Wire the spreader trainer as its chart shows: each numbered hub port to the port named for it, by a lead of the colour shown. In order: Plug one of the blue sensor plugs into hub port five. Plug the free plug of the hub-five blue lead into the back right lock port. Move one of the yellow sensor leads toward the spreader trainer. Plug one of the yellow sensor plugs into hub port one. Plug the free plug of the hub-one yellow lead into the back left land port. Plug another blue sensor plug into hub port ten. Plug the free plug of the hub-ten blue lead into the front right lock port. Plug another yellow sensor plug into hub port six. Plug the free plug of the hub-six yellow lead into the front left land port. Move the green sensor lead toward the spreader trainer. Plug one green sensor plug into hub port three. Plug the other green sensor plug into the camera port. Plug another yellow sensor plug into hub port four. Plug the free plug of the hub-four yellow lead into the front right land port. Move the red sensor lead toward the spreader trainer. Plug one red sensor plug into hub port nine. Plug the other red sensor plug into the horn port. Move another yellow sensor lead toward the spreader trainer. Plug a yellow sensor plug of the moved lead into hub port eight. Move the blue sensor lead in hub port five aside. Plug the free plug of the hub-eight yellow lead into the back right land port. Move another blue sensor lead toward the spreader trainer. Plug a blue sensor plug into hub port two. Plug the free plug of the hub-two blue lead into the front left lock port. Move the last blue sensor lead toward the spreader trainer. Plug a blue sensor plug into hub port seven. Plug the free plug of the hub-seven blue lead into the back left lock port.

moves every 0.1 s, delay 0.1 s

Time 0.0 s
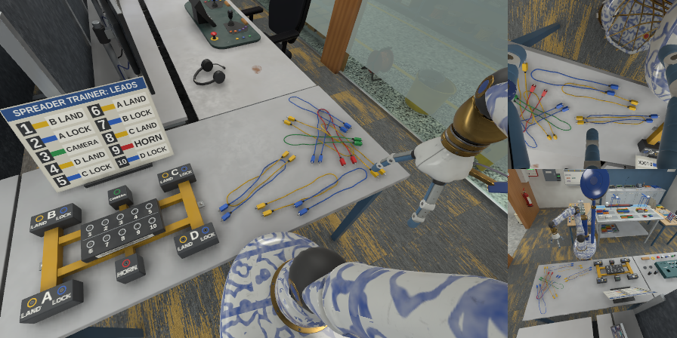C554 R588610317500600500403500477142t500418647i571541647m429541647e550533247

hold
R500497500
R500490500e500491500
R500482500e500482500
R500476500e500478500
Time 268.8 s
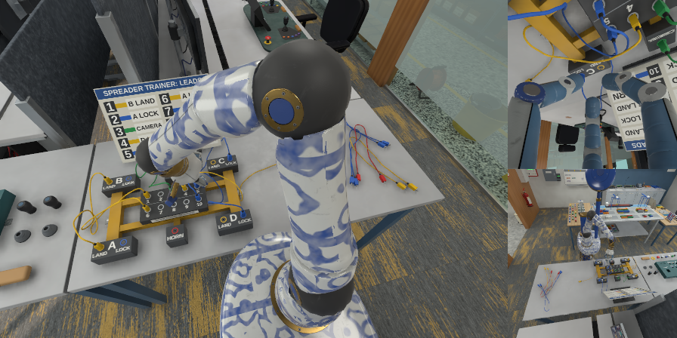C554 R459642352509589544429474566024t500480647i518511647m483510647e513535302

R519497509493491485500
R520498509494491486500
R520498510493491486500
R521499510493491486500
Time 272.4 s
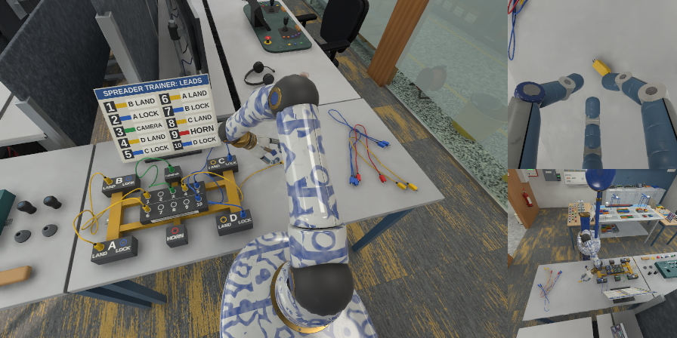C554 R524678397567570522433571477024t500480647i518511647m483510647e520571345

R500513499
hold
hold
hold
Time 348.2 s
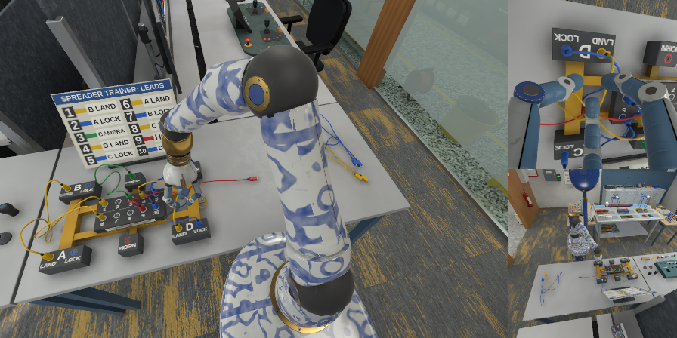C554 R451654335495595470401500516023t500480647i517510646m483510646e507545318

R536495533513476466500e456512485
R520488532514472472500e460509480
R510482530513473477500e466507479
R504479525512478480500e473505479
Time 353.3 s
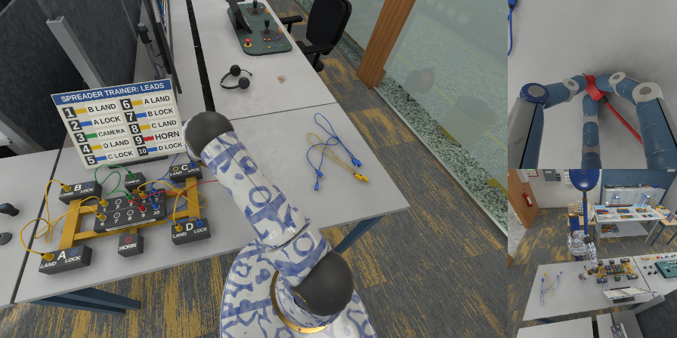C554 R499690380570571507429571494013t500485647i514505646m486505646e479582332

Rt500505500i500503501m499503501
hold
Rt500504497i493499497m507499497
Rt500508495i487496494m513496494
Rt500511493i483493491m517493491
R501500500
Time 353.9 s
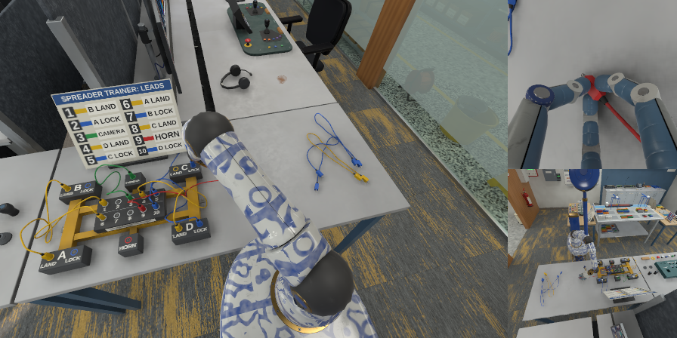C554 R499690380570571506430571494008t500489646i512504646m488504646e479582332

R500493501
R500485501t500508496
R500480500i483494491
R500479499t500505498
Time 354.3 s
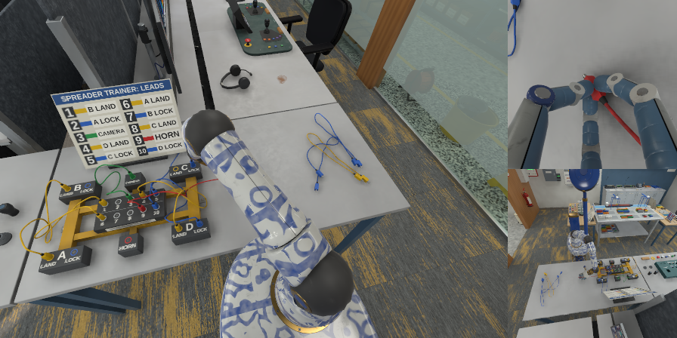C554 R499687380570571507429571494005t500493644i512504646m488504646e480580331

R500480500m517495491
R500483500
R500490500
hold
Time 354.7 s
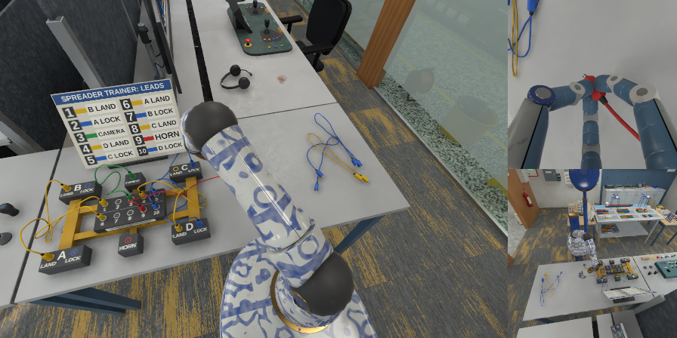C554 R499679380570571507429570494006t500493644i512504646m488504646e481574329

hold
Ri482495490
R500498500
R496487498500501502500
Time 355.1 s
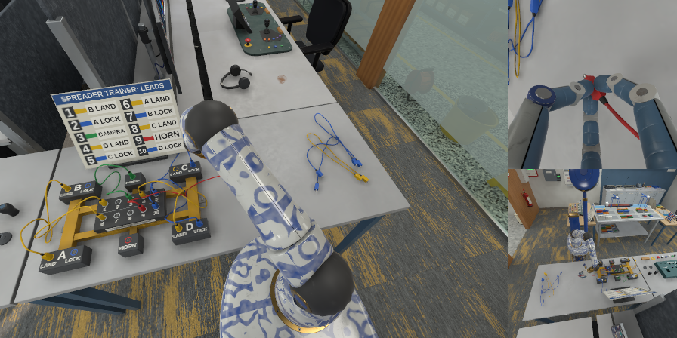C554 R499678380570571506430571494005t500493644i512504646m488504646e482573329

R491474496500502503500t500504498m517495491
R486462494500503505500i482495490
R483455493499504506500m518496491
R482452490499505506500i482496490
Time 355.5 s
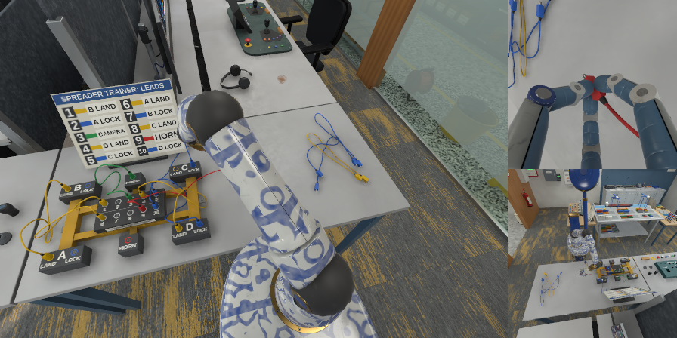C554 R495666378566575504425566497005t500493644i511504646m488504646e484566326

R481452486500506506500
R479455480500506507500
R479458475501507507500
R478462470501508507500
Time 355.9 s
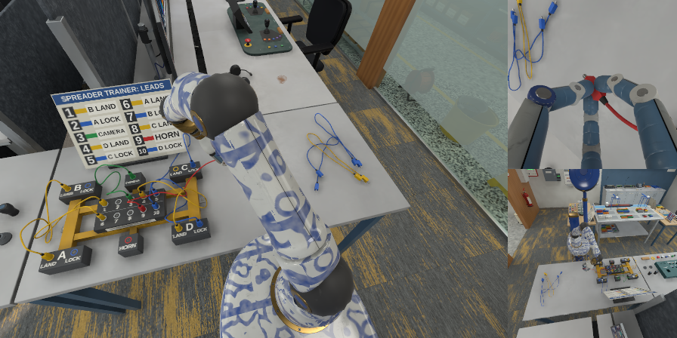C554 R486646371558581500419558503005t500493644i511504646m488505646e490553318

R477465466501508507500t500503499m518496491
R478468464501508506500
R478471461501509506500
R478473460501509507500m518496490
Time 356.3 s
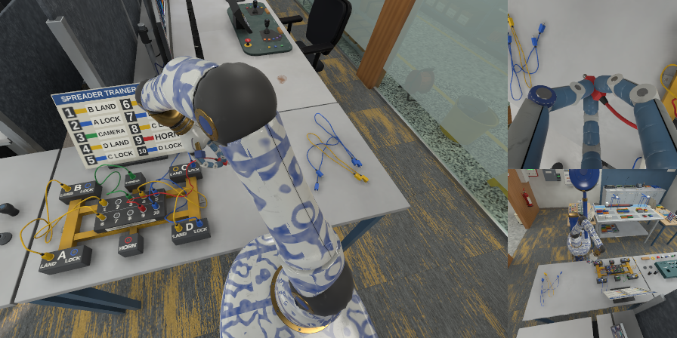C554 R476632356549587496414549515006t500493645i511504646m488505646e496543307

R478474459501509507500i481496490
R478475458501510506500
R478475458501510506500t500502499
R478475458501509506500
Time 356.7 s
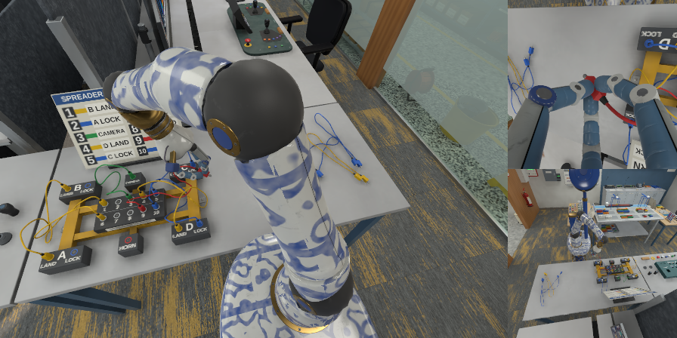C554 R466621338540592493412540527006t500493645i511505646m488505646e501537297

R478475458500509507500m519496490
R477475458500509507500i481496489
R476478459500509508500
R472487463498506511500
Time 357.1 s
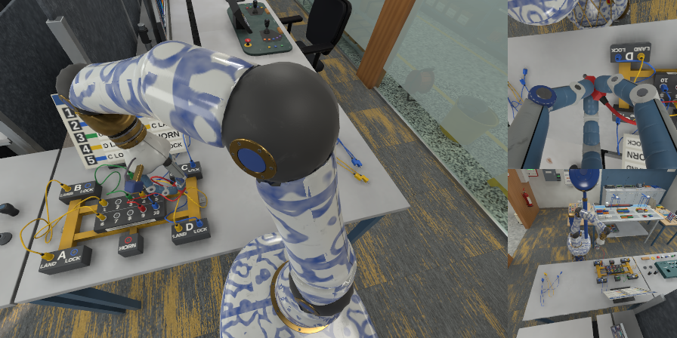C554 R456610320529595491413530539006t500493645i511505646m488505646e506532288

R468497470498502515500t500501499
R467508481498497517500
R470516490498494517500
R472522498499492517500
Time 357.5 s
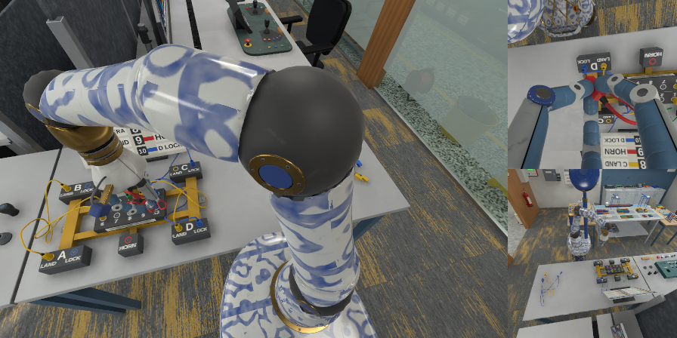C554 R442611309508599489409512539006t500493644i511505646m488505646e509531284

R474525502500491517500
R475526504501490517500i480496489
R475526505502490517500
R476526504503491517500
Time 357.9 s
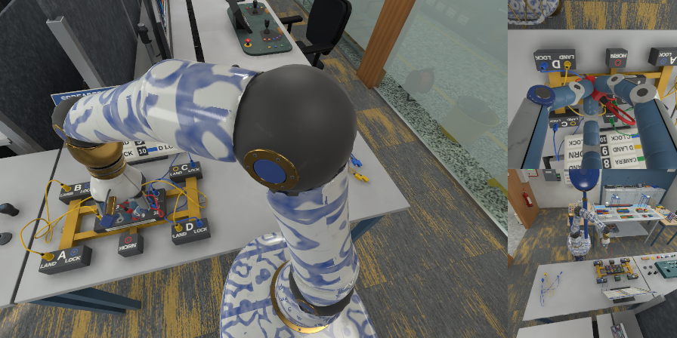C554 R430621310487598489404490525006t500492644i511505646m488505646e508531285

R476527504503491517500
R476526504504491517500
R475527505504491517500m520497489
R476527505505491517500
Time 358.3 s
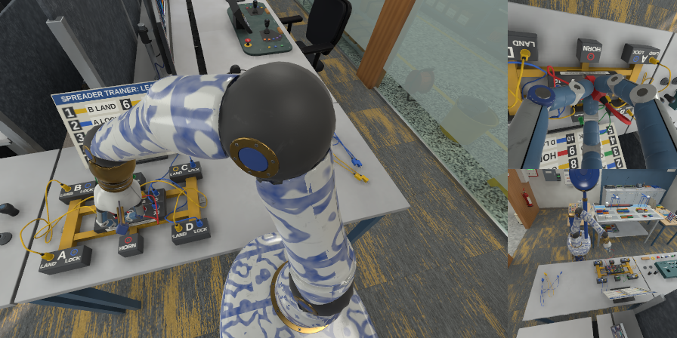C554 R419632311466593490406467511006t500492644i511505646m488505646e506533289

R476528505506491517500
R476530505506492517500e489515531
R477533505506493516500
R483536504505495512500
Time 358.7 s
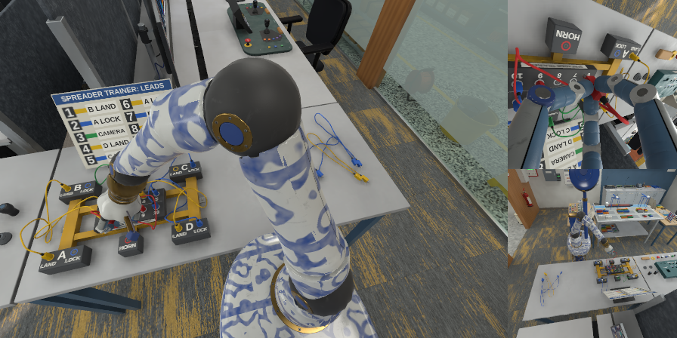C554 R408644313446584491416446496006t500493644i511505646m488505646e501537298

R488536504504496509500
R493535502502498506500
R497534501
R500531500
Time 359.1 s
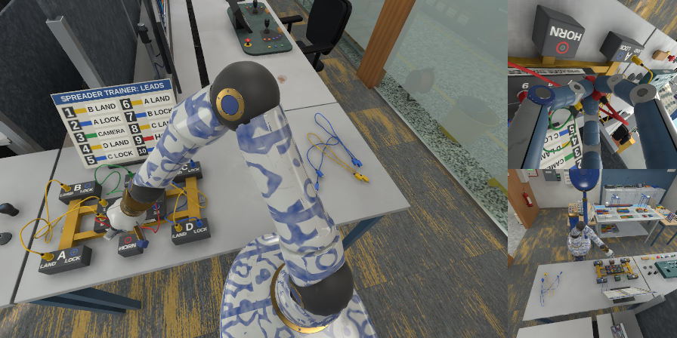C554 R403660314438578492423437489006t500493644i511505646m488505646e498550319

R500526500
R500516500
hold
R501500500
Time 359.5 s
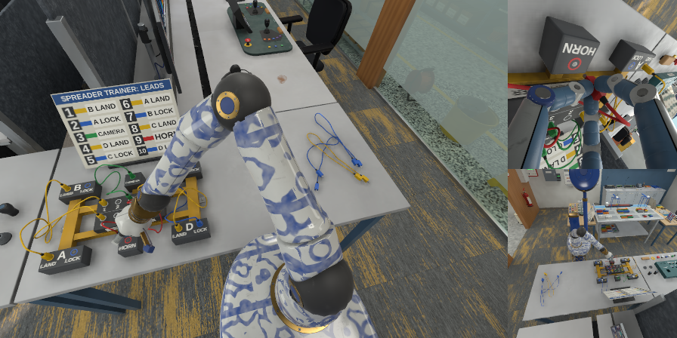C554 R403669314437578492423437489006t500493644i511505646m488505646e496560329

hold
R500501500
R500505500500500501500
R500509501500500502500
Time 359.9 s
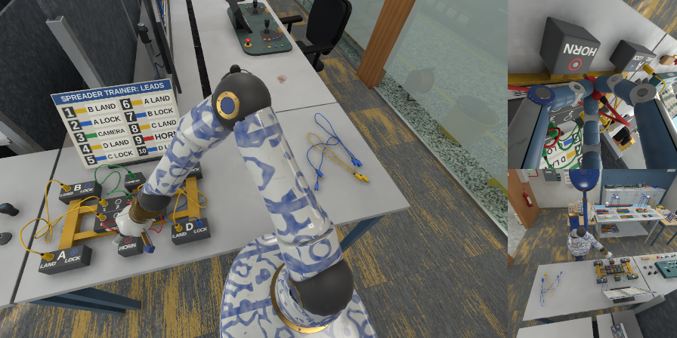C554 R403669314437577492423437489006t500493644i511505646m488505646e496560329

R500510501500500502500
R500509501500500502500m520496489
R500508500
R500508500
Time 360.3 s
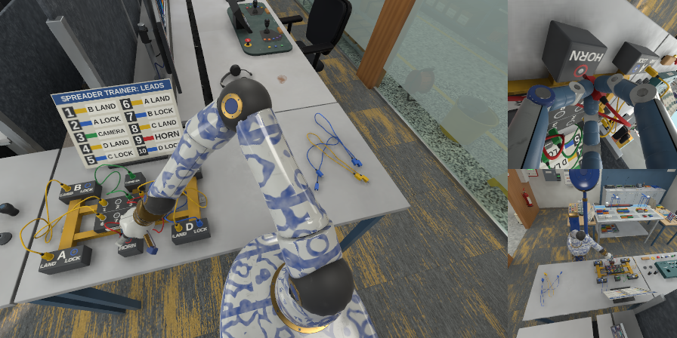C554 R403673314435576492425435489006t500493644i511505646m488505646e497566334

R500508500
R500507500
hold
Rt500501500
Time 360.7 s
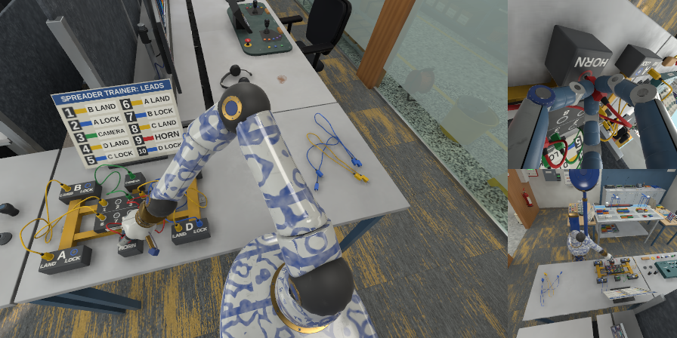C554 R403676314435575492425434489006t500493644i511505646m488506646e496570337

hold
hold
R500505500t500506497i473491481m527492482
R500506500t500507496i471490479m529490480
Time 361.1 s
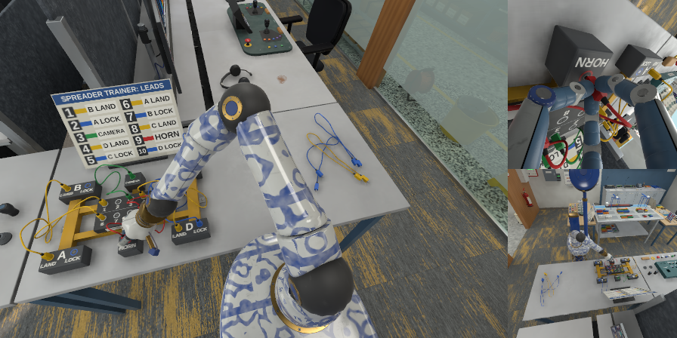C554 R403676314435575492425434489005t500494644i511505646m488506646e496570337

R499507501t500506497i472491481m528491481
R499509500
R499510500t500505498
R499509500t500504498
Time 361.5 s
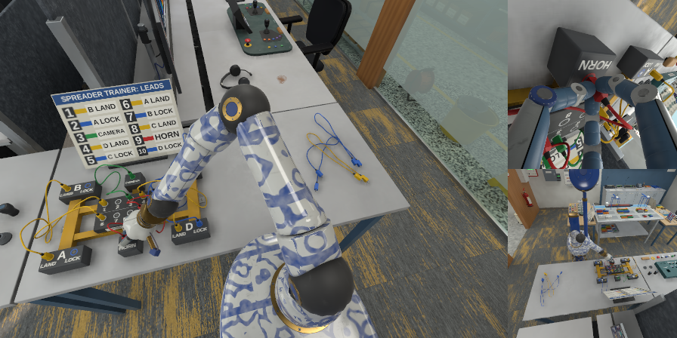C554 R403678314435575492426434489004t500495643i511506646m489506645e496571338

R499507500t500511493i477487484m522487485
hold
hold
R498504501i476487484
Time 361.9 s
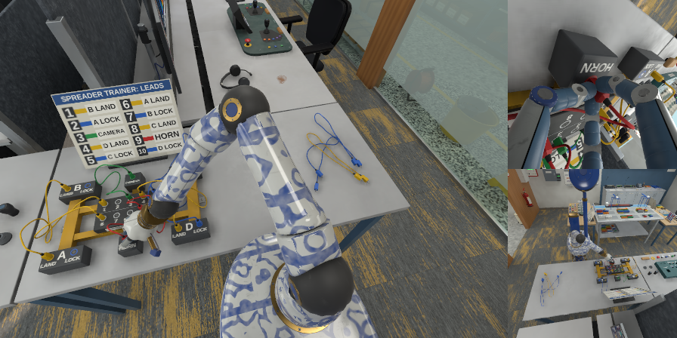C554 R403678314435575492426434489003t500497642i512505646m489506645e496572338

R498500501m523488485
R498498500i476488484
R499497500
hold
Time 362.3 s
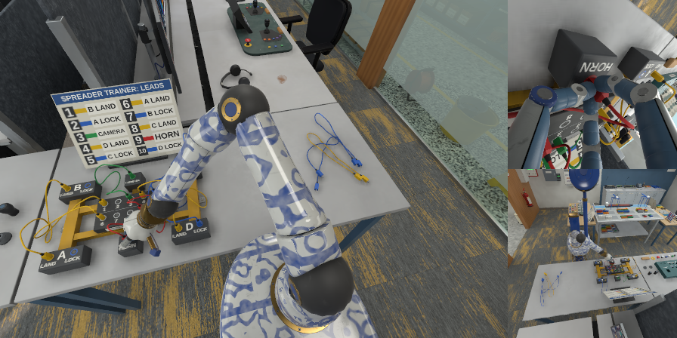C554 R403678314435576492425435489003t500496643i512504645m489504645e496571338

Ri476491485m523491485
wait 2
Rt500506496i487495493m513496493
Rt500499500i499500500m501500500
Ri501500500m499500500
Rt500499500i501501500m499501500
Rt500498499i501502499m499501499
Rt500498500i501502500m498502500
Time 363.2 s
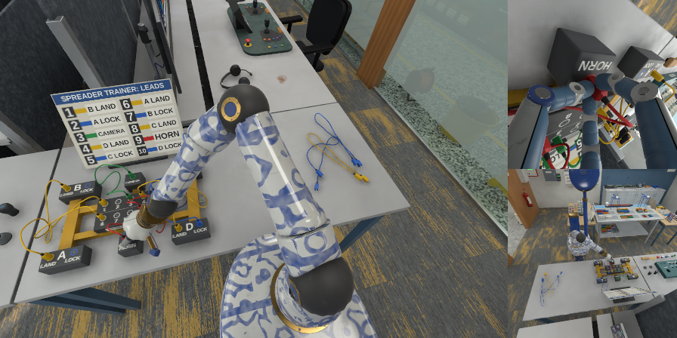C554 R403677314435576492425435489008t500493643i514504646m486504646e496571337

Rt500491502i504505500m496504500
R500500500t500490503i504505501m496504501
Rt500491502i502504500m498504500
R500500500t500495501m499502500
R503497500t500495502
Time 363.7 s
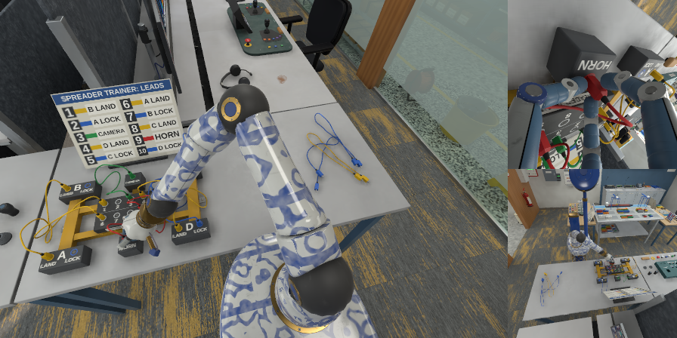C554 R403677314435576492425435489020t500485645i518509647m483508646e496571337

R508492501t500494502
R511487502t500495502
R512485502t500499501m500501501
R511480502t500501500
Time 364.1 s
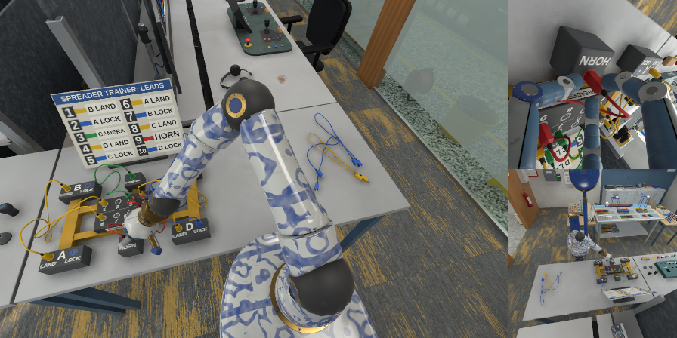C554 R406674315435576492425435489025t500479647i517510646m483509646e499567337

R511471501
R510462501
R509457501
R507455501
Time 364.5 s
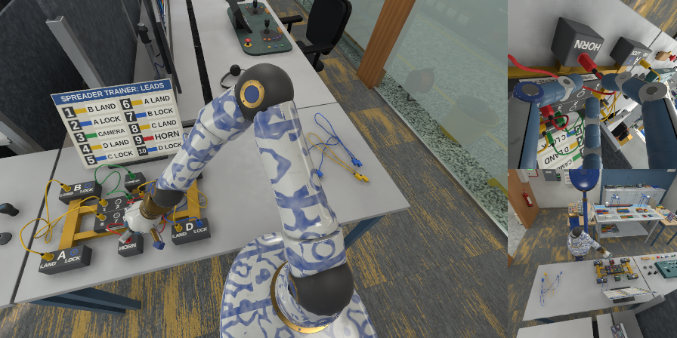C554 R410662315435576492425435489024t500480647i517510646m483510647e506556330

R506457501
R505463501
R504472501500500500500
R502483501e505488482
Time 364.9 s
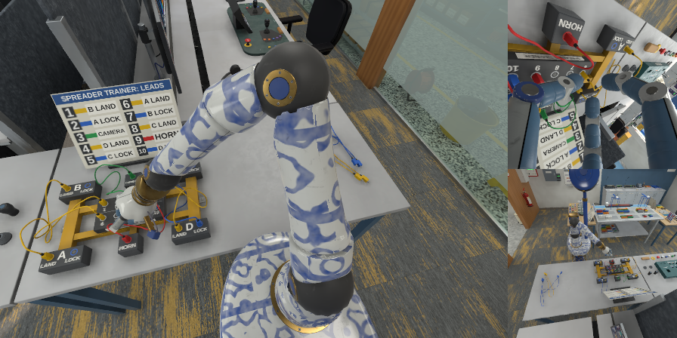C554 R413644316435576492425435489024t500480647i517510646m483510647e513542316

R501493500
R500498500
hold
hold
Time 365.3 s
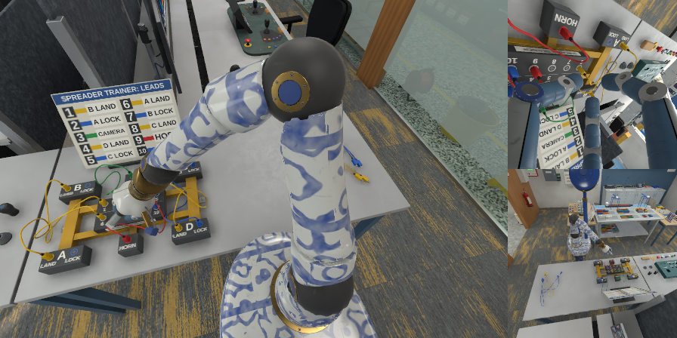C554 R414640316435576492425435489024t500480647i517510646m483510647e515539311

Rt500497501i502501502m498501501
Rt500483505i515509505m485509504
Rt500462505i534520505m465520504
Rt500450500i545526500m455526500
R500500500t500458495i539523495m461523495
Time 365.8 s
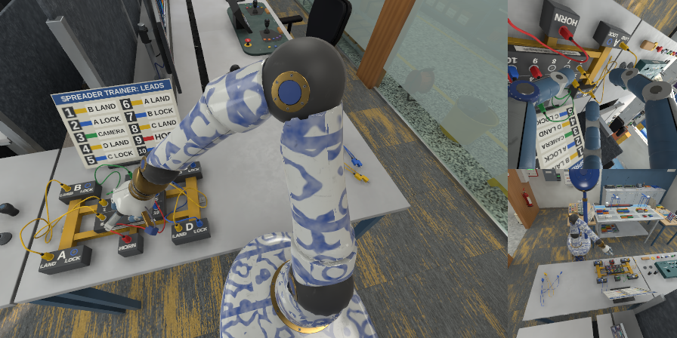C554 R414640316435576492425435489059t500462652i532518651m468518651e515539311

hold
Rt500488496
Rt500494499
hold
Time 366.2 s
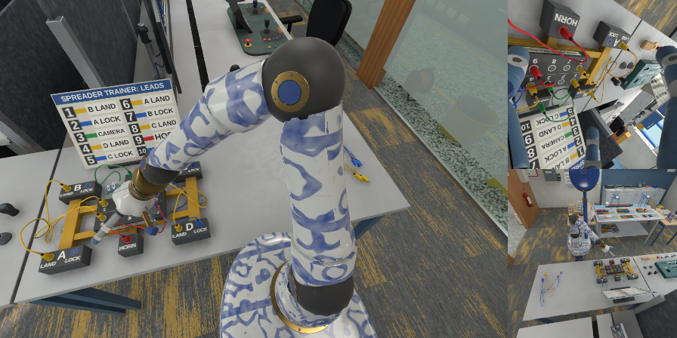C554 R414640316435576492425435489142t500420647i569541647m431541647e515539311

Rt500500501i501500500m499500500
R501500501t500505500i498499500m502498500
R506500505500500499500t500510500i493496500m507495500
R512501511501499498500t500512499i490494500m511494500
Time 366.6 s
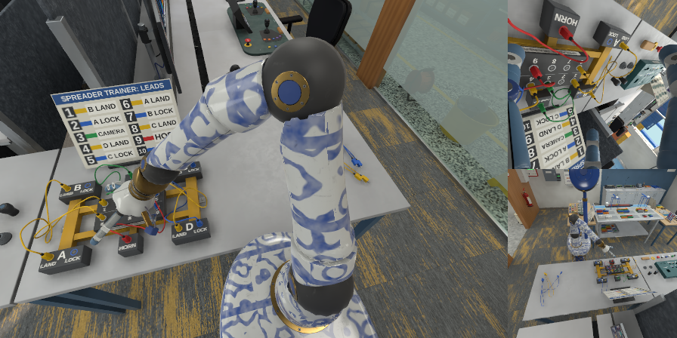C554 R414640316435576492425435489142t500418647i570541647m430541647e515539311

R518502516501499497500t500510500i491494500m510494500
R522502521501499496500t500508500i491494500m510494500
R529502528502499495500t500506500i491494500m510494500
R535503533502498494500t500505500i490495500m510494500
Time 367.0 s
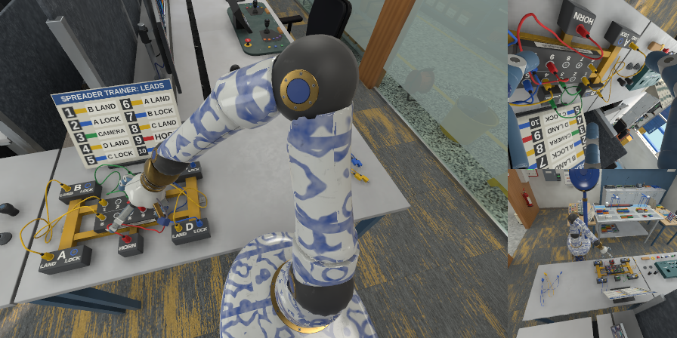C554 R421641322439579492422438487119t500432647i559534647m442533647e518537310

R538504536502498493500t500506500i490495500m510494500
R538504536502498492500t500507500i490495500m510494500
R538504536503498492500t500508500i490494500m510494500
R539504537503498493500t500508500i490494498m510494496
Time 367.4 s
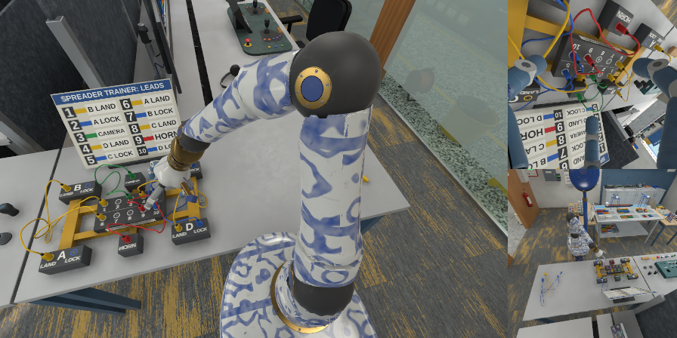C554 R437642337446584493417446484095t500440647i547527647m455526647e523536309

R539504537502498493500t500509500i490494494m510494492
R539504536502498493500t500509500i490494490m511494488
R538505536502498492500t500509500i489494488m510495490
R538505537502498492500t500511494i490494492m509495494
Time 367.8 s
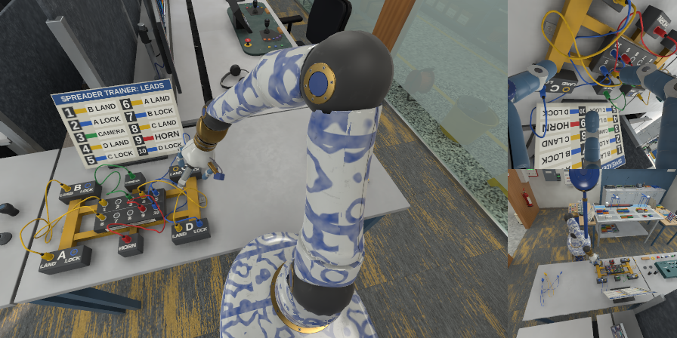C554 R454644353455589494413455479067t500451647i533519641m468518639e527537311

R538504536502498493500t500512489i491495495m509495497
R539504536502498493500t500512487i492495498m506497499
R539504536502498492500t500511491i495497499m505497499
R538504536502498492500t500508496i496497500m504498500
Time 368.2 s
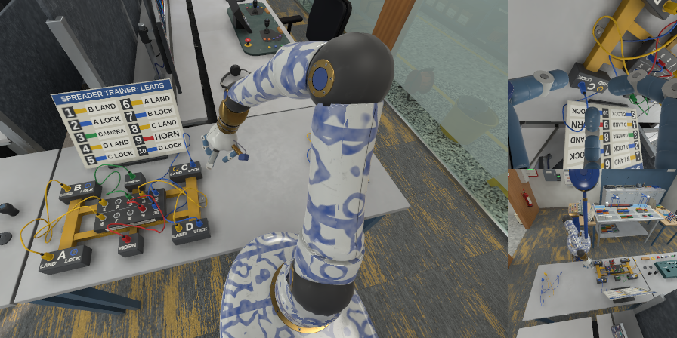C554 R471646368465593495410465475040t500466637i522513633m479512633e530540316

R538504537502498493500t500506499i497498500m503498500
R538504537502498493500t500505500
R538505536502498492500t500505500
R538505536502498492500t500503500
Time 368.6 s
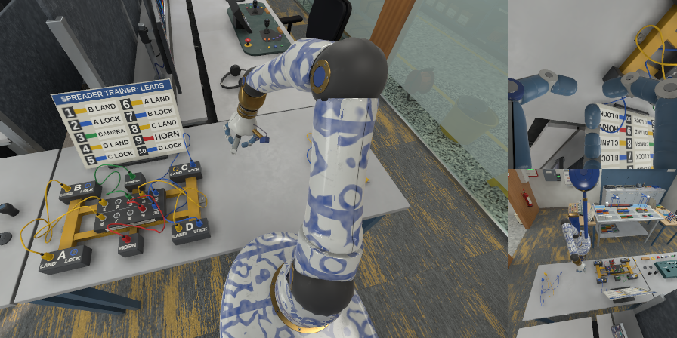C554 R488648384475597496408475472028t500475633i518510632m483510633e532545323

R538504536502498493500t500504498i496498497m505497497
R537504536502498493500t500500499i499500500m501500500
R537505536502498493500t500503498i496498498m503498498
R537505536502498493500t500501501i502501502m498501501
